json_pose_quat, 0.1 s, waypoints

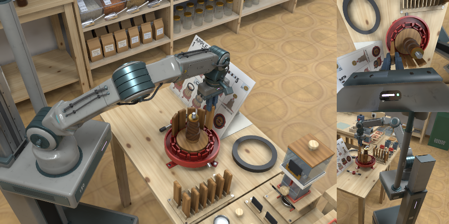R 549 319 1026, 0 0 -100, -68 -73 1, 11. Base. Camera 647 -654 1936, -19 69 -70, 97 26 0
{"arm": {"position": [0.549, 0.319, 1.026], "rotation": [0.003, 0.931, -0.365, -0.001], "gripper": 0.011}, "base": [0.000, 0.000, 0.000]}

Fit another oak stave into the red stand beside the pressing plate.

{"arm": {"position": [0.546, 0.325, 1.008], "rotation": [-0.002, 0.931, -0.365, 0.001], "gripper": 0.000}, "base": [0.000, 0.000, -0.001]}
